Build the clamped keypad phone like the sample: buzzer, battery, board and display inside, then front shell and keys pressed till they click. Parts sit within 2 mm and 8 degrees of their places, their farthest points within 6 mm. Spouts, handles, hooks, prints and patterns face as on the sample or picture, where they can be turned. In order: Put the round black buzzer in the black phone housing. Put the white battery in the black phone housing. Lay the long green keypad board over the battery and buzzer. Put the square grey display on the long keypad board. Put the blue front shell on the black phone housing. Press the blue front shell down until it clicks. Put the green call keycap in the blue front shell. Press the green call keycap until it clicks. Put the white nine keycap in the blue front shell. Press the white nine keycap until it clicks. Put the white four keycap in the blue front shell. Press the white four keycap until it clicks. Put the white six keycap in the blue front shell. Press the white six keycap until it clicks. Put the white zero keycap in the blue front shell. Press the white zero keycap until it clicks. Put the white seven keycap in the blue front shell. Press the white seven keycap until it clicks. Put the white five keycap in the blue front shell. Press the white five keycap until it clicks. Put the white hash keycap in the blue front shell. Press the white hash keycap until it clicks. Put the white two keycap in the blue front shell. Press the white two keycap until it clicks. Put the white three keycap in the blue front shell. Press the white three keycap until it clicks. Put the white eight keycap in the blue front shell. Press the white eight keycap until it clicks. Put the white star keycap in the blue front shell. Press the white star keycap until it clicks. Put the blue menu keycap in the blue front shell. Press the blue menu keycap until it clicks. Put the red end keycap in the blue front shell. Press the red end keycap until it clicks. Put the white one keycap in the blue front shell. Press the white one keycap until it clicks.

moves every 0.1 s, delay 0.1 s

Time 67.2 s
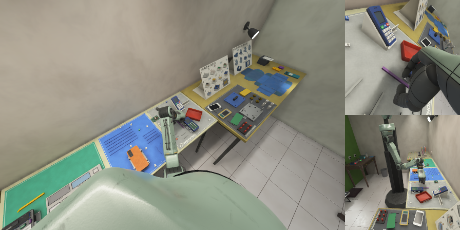C552 R501687380498600498571503571009t522536629i524576631m508552589r487548580e499659277 E540552

R449504493500492500500t500501500i499500500
R449504493500492500500
R449503493500492501500i500501500
R449503493500492501500
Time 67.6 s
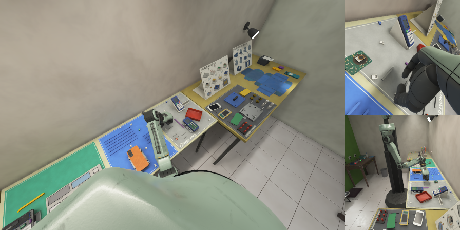C552 R478689377500600498562502579008t522537629i524576631m508552589r487548580e493659275 E540552

R449503493501492500500
R449503492501492500500
R450504492500492501500
R453504494500492501500
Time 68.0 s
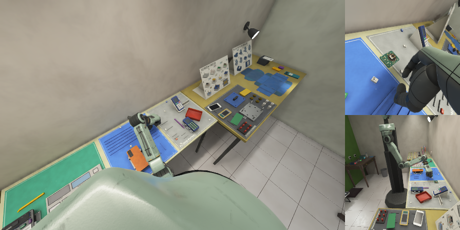C552 R456690373500600499552500586008t522537629i524576630m508552589r487548580e485657275 E540552

R456505494501493500500
R464508495501494501500
R473510496500496501500
R484510497500497501500
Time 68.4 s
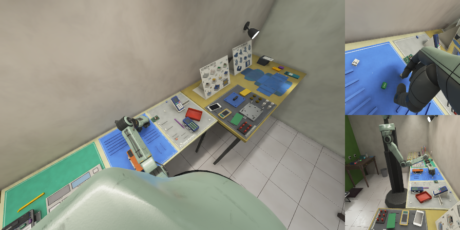C552 R438693371500600500543500590008t522537629i524576630m508552589r487548580e480656276 E540552

R492507499
R497504499
R499501500
R500500500500500500500
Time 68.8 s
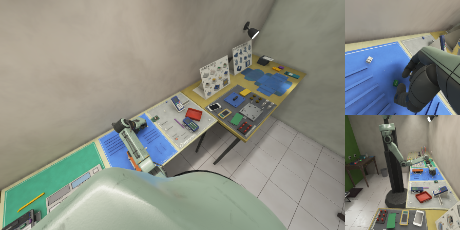C552 R434696370500600500541500591008t522537629i524576630m508552589r487548580e479656275 E540552

hold
R500501500
R499503501
R497505502
R495505502
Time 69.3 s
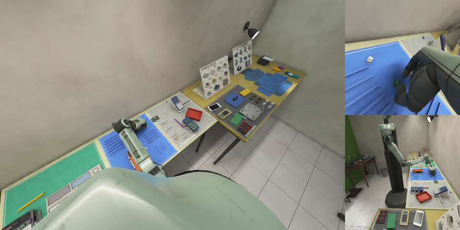C552 R434696371500600500541500591008t522537629i524576630m508552589r487548580e479655276 E540552

R496505502500501500500
R498505501
R499505500
R500503500
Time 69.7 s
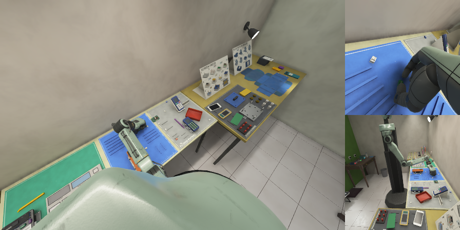C552 R432699371500600500542500591008t522537629i524576630m508552589r487548580e478655276 E540552

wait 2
Rt500499499
Rt500502498i500498499m500500499r500500499
R500501500t500501500i500499500m499500500r500500501
Rt500500501r500500501
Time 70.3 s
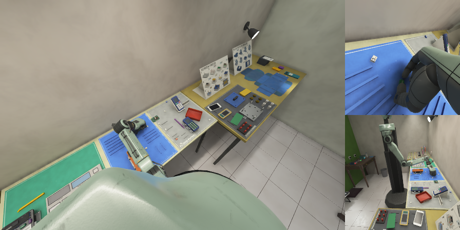C552 R432700371500600500542500591006t522538628i524575630m508552589r487548579e478655276 E540552

Rt500502499i500498499m500500499r500500498
Rt500504498i500496498m501500496r500500496
Rt499500500i500499500m500500501r500500501
Rt500499501m500500502r500500502
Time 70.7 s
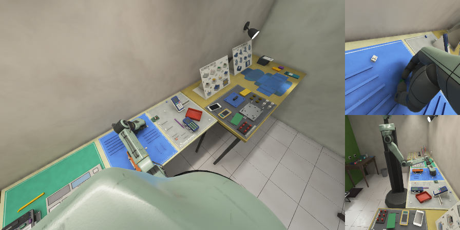C552 R432700371500600500542500591003t522540627i524572629m508552587r487548578e478655276 E540552

Rt500501500i500499500m500500499r500500499
Rt500502501i500498501m500500501r500500501
Rt500504501i500496501r500500501
Rt500504501i500496501
Rt500501500i500498500
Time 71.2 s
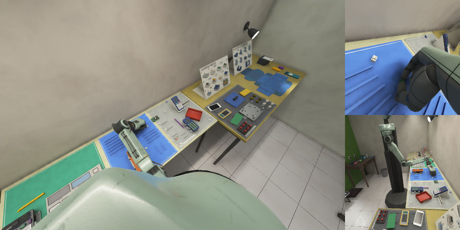C552 R432700371500600500542500591001t522542629i524571631m508552589r487548580e478655276 E540552

Rt500501498i500498498m500501499r500500499
Rt501503497i501496497m500500497r500500496
Rm500500496
Rt501505498i501495498m500500496r500500496
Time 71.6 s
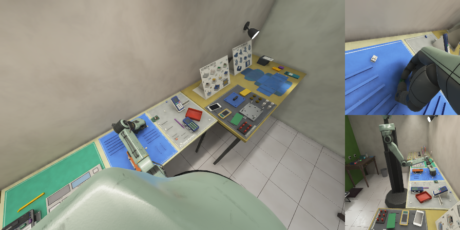C552 R432700371500600500542500591001t522541628i524571631m508552587r487549577e478655276 E540552

Rm500500496r500500497
R500497500m500500496r500500497
R500494500m500500496r500500497
R504491500m500500496r500501497
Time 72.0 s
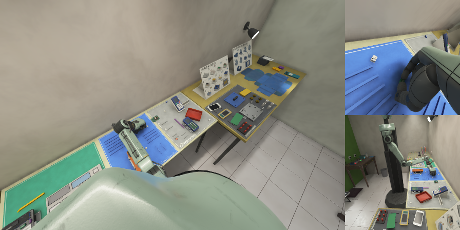C552 R432699371500600500542500591001t522541629i524570631m508552582r487549573e478655276 E540552

R509490501500501500500
R518490501500503500500m500500497r500501497
R527490502500505500500
R536490502500506500500m500501498r500501498
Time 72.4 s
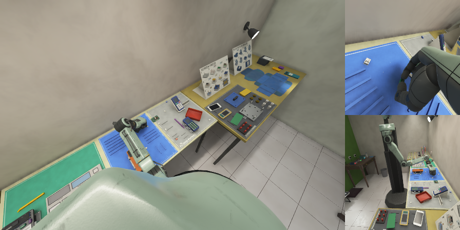C552 R438695372500600500545500589001t522541629i524570631m508552578r487550570e481656276 E540552

R545492502500507500500
R551494503500508500500m500501498r500502499
R553495504500509499500
R553495504500509499500
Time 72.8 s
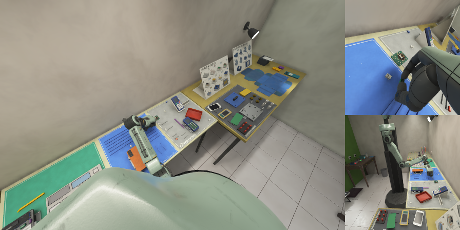C552 R458691373499600500555500584002t522541629i524570631m508554576r487551568e489659274 E540552

R553495503499509499500
R553494503500509499500
R553494504500508499500
R554494504500509500500
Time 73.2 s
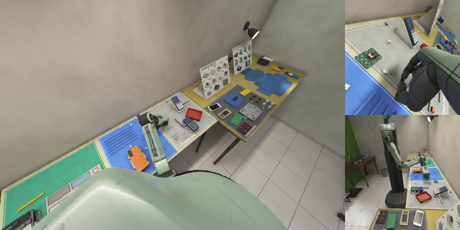C552 R482689375500600500565500576002t522541629i524570631m508554575r487552568e496660273 E540552

R554494504500509500500
R553494503500509499500
R553494503500509499500
R552494504500508499500
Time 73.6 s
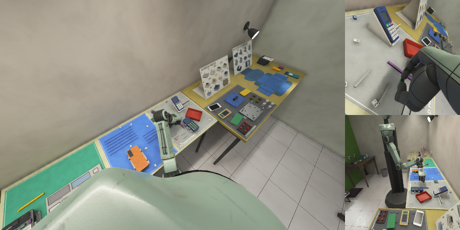C552 R506686376499600500575501566002t522541629i524570631m508554575r487552568e502660274 E540552

R549495504500508499500
R543499503500507499500
R534506502500506499500
R524509501500504499500
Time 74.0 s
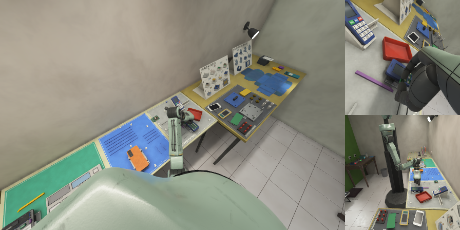C552 R526685378499600500582501557002t522541629i524570631m508554575r487552568e507659277 E540552

R514508501501503499500
R507506501
R503503500
hold
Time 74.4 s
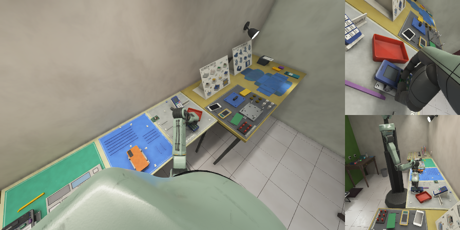C552 R532689378500600500584500554002t522541629i524570631m508554575r487552568e508659277 E540552

hold
hold
R500502500502498505500
R500503499504496510500
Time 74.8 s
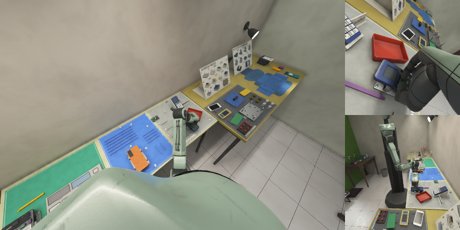C552 R532689378497600501583502555002t522541629i524570631m508554575r487552568e508660276 E540552

R501503499503497508500
R500503499
R499503500
R499503500
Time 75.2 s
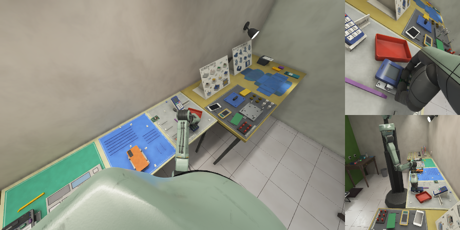C552 R532690378490599504582506558002t522541629i524570631m508554575r487552568e509660274 E540552

R500502500
hold
hold
Rt500503499i500496498
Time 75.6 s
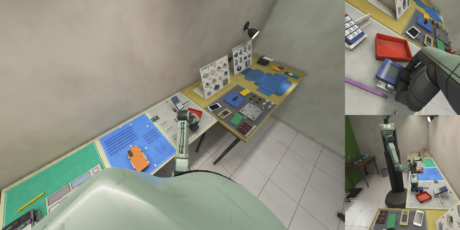C552 R532691378490599504582506558002t522541628i524571631m508554575r487552568e509660274 E540552

Rt500501500i500499500
Rt500499500i500501500
hold
Rt500498500i500501500
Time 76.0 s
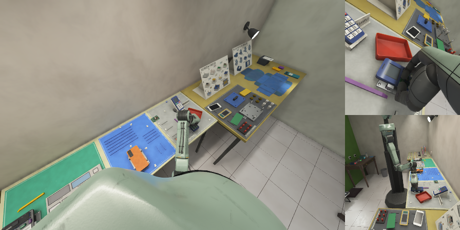C552 R532691378490599504582506557003t522541629i524571631m508554575r487552568e509660274 E540552

Rt500498500i500503500m500499506r500498505
Rm500498509r500497508
Rm500499510r500497508
Rm500500507r500499506
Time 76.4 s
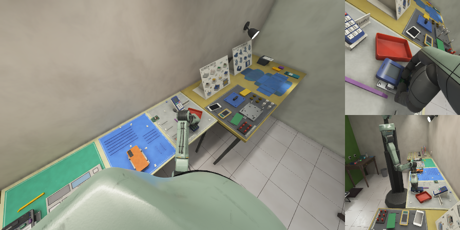C552 R532691378490599504582506558005t522539628i524574631m508552585r487549576e509660274 E540552

R500497500501501497500m500501505r500500504
R500495501501502494500
Rm500500502
R500499500r500500501
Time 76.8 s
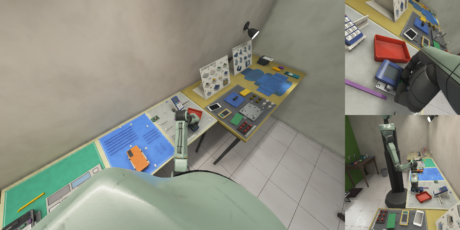C552 R532690378495600505583501556006t522539628i524574631m508553589r487549579e509660274 E540552

hold
hold
R505500503501501492500
R509500506501502486500
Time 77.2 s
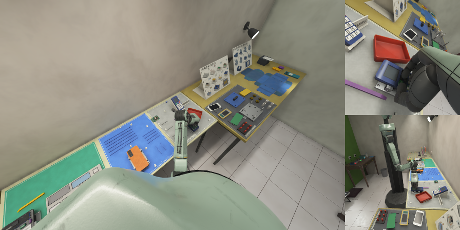C552 R533690379500600505583497555005t522539629i524574631m508552589r487549580e508661274 E540552

R506503505501502490500
R502508502
R500515500500500499500
R501522499
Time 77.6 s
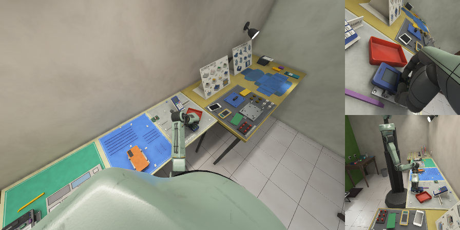C552 R535691381509599507583489554004t522540626i524574631m508552589r487549580e507661274 E540552

R502522500t501499503
hold
Rt502498506i500499500
hold
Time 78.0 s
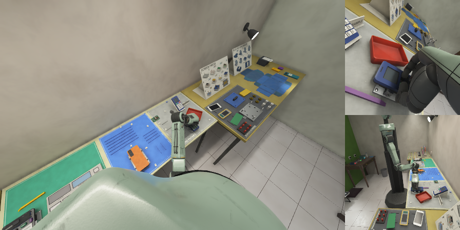C551 R535692382509599507583489554004t521541624i524574630m508552589r487549580e507661275 E540552

Rt502498507
R503514500t503497508
R503507500t503497509i499499500
R501496501t503496509
R494486500500500500500t503495508
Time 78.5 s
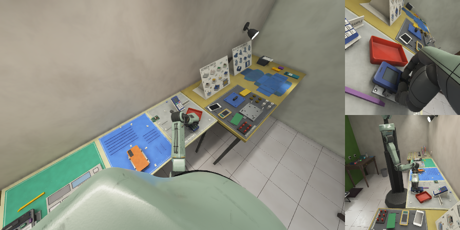C552 R535690380509599506583490554004t523540630i524573630m508552589r487549580e507660274 E540552

R477482499501499501500i500501500
R461483497502498502500t499500498
R450491497502497502500t498503495
R447500498502497503500
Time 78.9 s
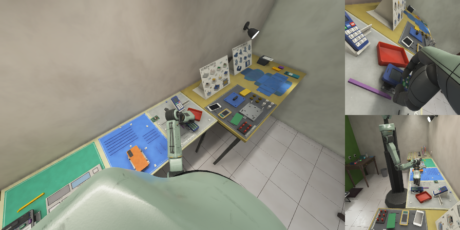C552 R520684379506599509582490556006t523538631i524574631m508552589r487549580e503660274 E540552

R446504498502497504500t499501497i500499500
R446504498502497504500
R445504497502497504500
R445504497503497504500
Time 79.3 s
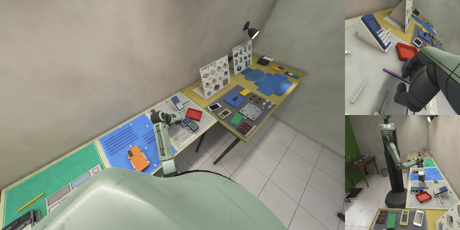C552 R495685378501599512580492559005t522539629i524573631m508552589r487549580e497660272 E540552

R446503498503497504500
R446503499502497504500
R446504498502497504500
R446504497502497505500
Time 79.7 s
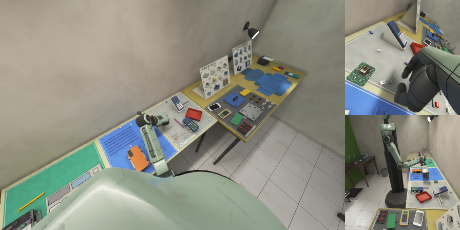C552 R471687377496599517578493562005t522539629i524573631m508552589r487549580e490659273 E540552

R446503497502497505500
R446503498502497504500
R446504498502497504500
R446503498502496504500
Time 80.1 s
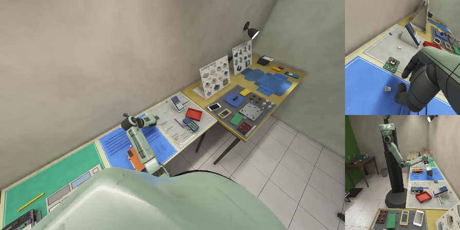C552 R446689376489597519576495565005t522539629i524573631m508552589r487549580e482657275 E540552

R447503498502496504500
R447503498502497504500
R446503498502497505500
R446503498502497505500
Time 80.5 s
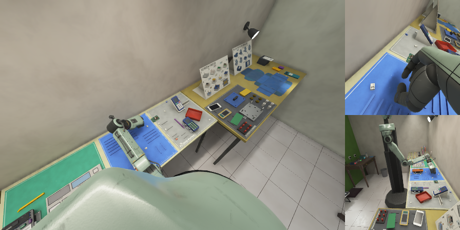C552 R422690375483596522573497569005t522539629i524573631m508552589r487549580e471652278 E540552

R449503497502497504500
R452504497501497503500
R460507498501497503500
R470510499501498503500
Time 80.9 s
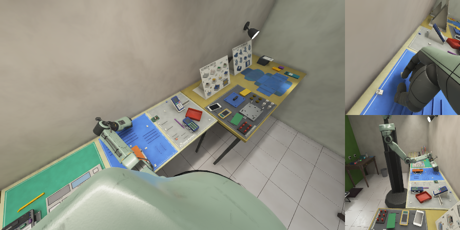C552 R401692374478595523570499572005t522539629i524573631m508552589r487549580e461646281 E540552

R481511499
R490508500
R497504500500499501500
hold
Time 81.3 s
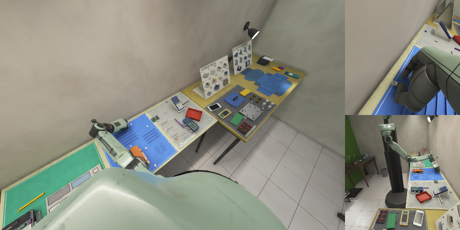C552 R395696374476594523569500572005t522539629i524573631m508552589r487549580e457643282 E540552

R501500500
hold
R500501500
R497502502
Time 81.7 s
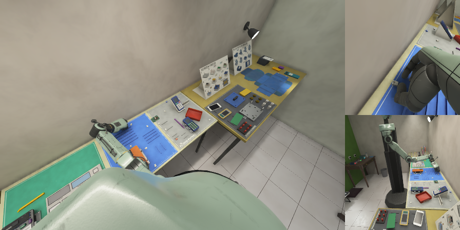C552 R395696374475594523569500573005t522539629i524573631m508552589r487549580e458643281 E540552

R495504505
R495505506500499500500
R495506506500498500500
R497505503
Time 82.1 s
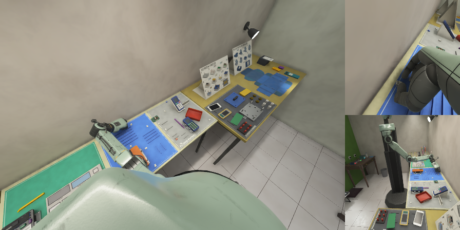C552 R393698376475594523568500574005t522539629i524573631m508552589r487549580e455641284 E540552

R499504501
R500503500
hold
hold
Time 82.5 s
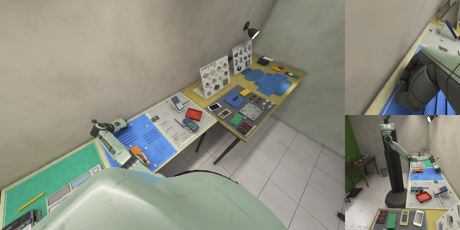C552 R392700377475594523567500574005t522539629i524573631m508552589r487549580e455640284 E540552

Rt500501500i500499500
hold
R501501500t500503499i500497499m500500497r500500497
Rt500502500i500497500m499500500r500499500
Rt500504500i501495500m500500501r500500501
hold
Rt500503500i501495500
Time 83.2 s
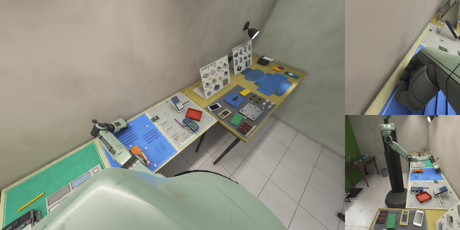C552 R392700377475594523567500574000t522542628i525569631m508552589r487548580e455641284 E540552

Rt500503500i500495500
Rt500500499i500499499r500500499
Rt500503497i500497497m500500497r500500496
Ri501497497m500499496
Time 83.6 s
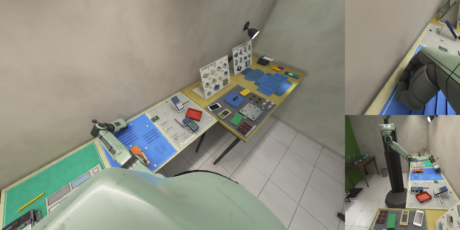C552 R392700377475594523567500574000t522543629i525567631m508552589r487549579e455641284 E540552

Rt501505498i501496498r500500496
R500499499m500500496r500500497
R500495499m500500496r500500497
R501492500m500500496r500500497
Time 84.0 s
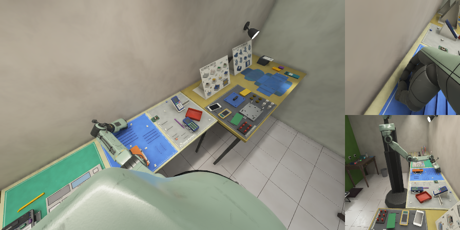C552 R392700377475594523567500574000t523543628i525567631m508552584r487549574e455641284 E540552

R507491500500498500500m500500496r500501497
R515490500500497500500
R525490500500494500500m500500496r500501497
R534490500500491500500
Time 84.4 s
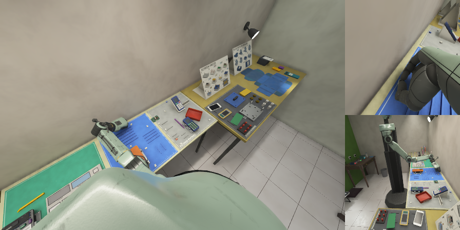C552 R397695377474594522565500576000t523543628i525567631m508552580r487550571e462646281 E540552

R544493501500489500500m500501498r500501497
R551495501500488500500
R555497500500487500500m500502499r500501499
R556497500500487500500
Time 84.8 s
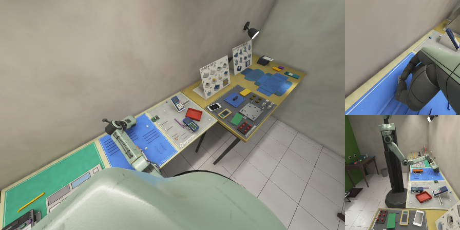C552 R417692377471594517551500586000t523543628i525567631m508553577r487551568e480656274 E540552

R556497501500486500500
R555497501500486500500
R555497501501487500500
R555496501501487500500
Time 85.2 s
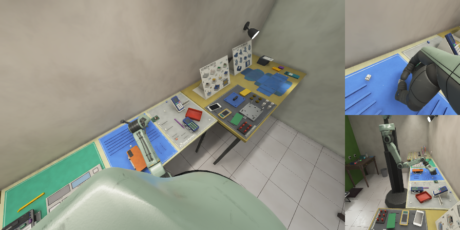C552 R441691377468594510531500595000t523543628i525567631m508554576r487551568e495662267 E540552

R555496500500487500500
R555497501500486500500
R555497501500486500500
R555496501500486499500
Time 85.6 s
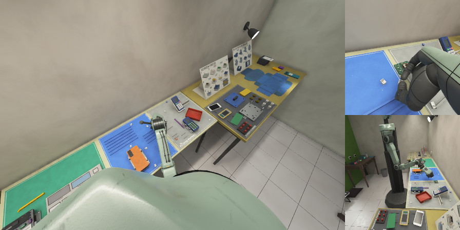C552 R465689377466594504511500599000t523543628i525567631m508554576r487551568e503663264 E540552

R555497500500487499500
R555497500499487500500
R555496501499486500500
R555496501500486499500
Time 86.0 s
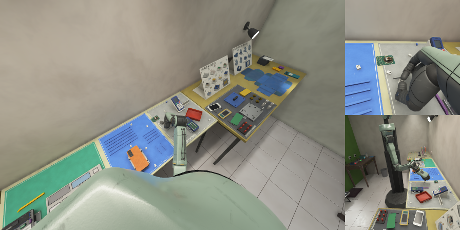C552 R493687377465594496487500599000t523543628i525567631m508554576r487551568e511662269 E540552

R555497501500486499500
R555497501500486499500
R555496501500487499500
R554496501499487499500
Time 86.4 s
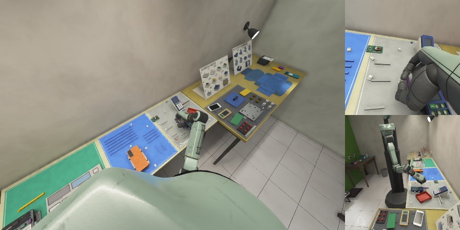C552 R514686377467594490469499595000t523543628i525567631m508554576r487551568e521658279 E540552

R552496501499487500500
R549498501500488500500
R541503500500490499500
R531508500500492499500
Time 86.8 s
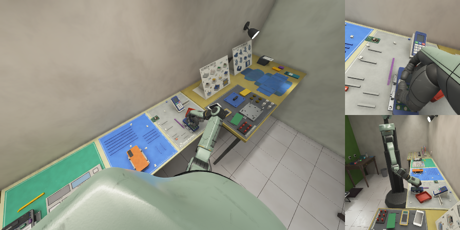C552 R537685377469594484452499588000t523543628i525567631m508554576r487551568e534650289 E540552

R520510500500495499500
R512508500500497499500
R505504500
hold
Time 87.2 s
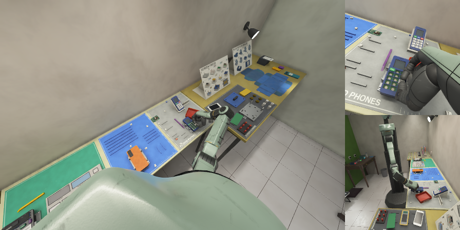C552 R545689377471594482445499584000t523543628i525567631m508554576r487551568e538647292 E540552

hold
hold
R500502500
R500503500
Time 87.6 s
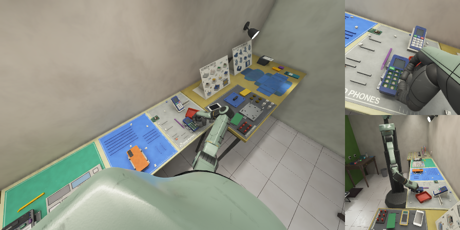C552 R545689377472594482446500584000t523543628i525567631m508554576r487551568e538647292 E540552

R500503500
R500503500
R500503500
R500503500
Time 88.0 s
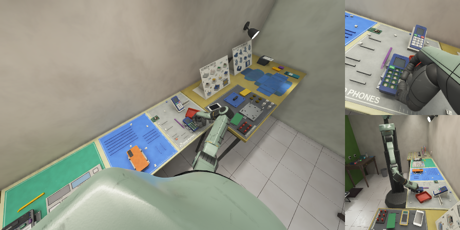C552 R545690377471594482446500584000t523543628i525567631m508554576r487551568e538647292 E540552

hold
hold
R499502500
hold
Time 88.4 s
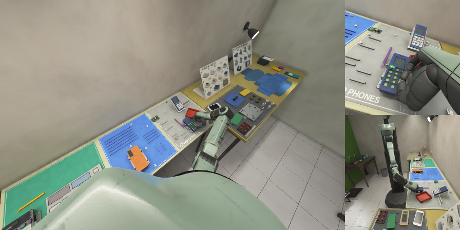C552 R545691377472594482446500584000t523543628i525567631m508554576r487551568e538647292 E540552

hold
R500499500
hold
hold
